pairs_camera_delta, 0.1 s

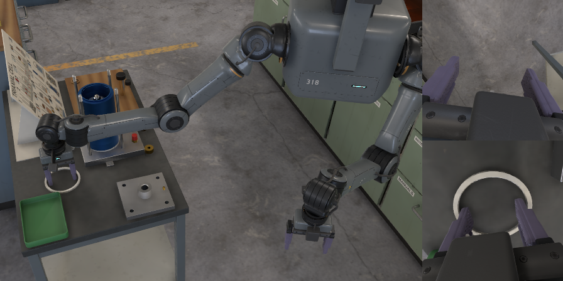R -479 118 1593, -3 74 67, 93 -22 29, 64. L 262 289 1370, -4 74 67, -99 -10 6, 94. Base. Camera 1191, 4 -74 -67

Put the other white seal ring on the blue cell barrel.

R: position x=+0 y=+3 z=+2 rotation rx=+0.0 ry=-0.1 rz=+0.1 grip=+15 | L: position x=+0 y=+0 z=+0 | base forward=+0 left=+0 turn_left=+0.0
